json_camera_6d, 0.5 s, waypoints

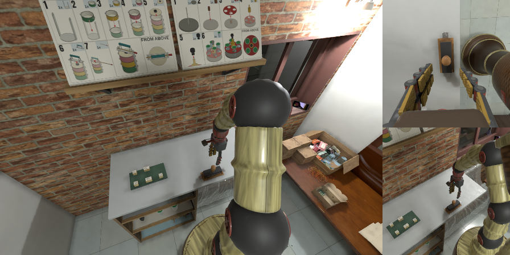R 143 181 909, 0 71 70, 33 66 -67, 60. Camera 953, 0 -72 -69
{"arm": {"position": [0.143, 0.181, 0.909], "rotation": [0.946, -0.225, 0.235, 0.325, 0.662, -0.675], "gripper": 0.060}}

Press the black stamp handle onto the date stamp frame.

{"arm": {"position": [0.143, 0.165, 0.895], "rotation": [0.942, -0.232, 0.243, 0.336, 0.658, -0.674], "gripper": 0.060}}
